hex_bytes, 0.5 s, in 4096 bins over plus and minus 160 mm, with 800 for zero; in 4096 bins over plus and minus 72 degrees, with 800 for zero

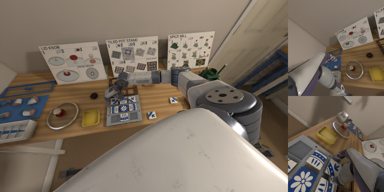R -224 620 357, 0 100 0, -99 -1 -16, 48, tips 14 15 124, 24 77 125, 6 77 125, -10 43 56, -22 41 51. L -496 214 159, 0 100 0, 57 0 -82, 96, tips 15 12 123, 21 -106 124, 4 -106 125, -13 -107 122, -28 -104 102. Base. Head -35 57. Camera 662, 0 84 54, 100 0 0

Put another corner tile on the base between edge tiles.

8027F784C800800800A90800800800800800800800800800800800800800800800800800800800800800000800800800800800800800800800800800800800800800800800800800800
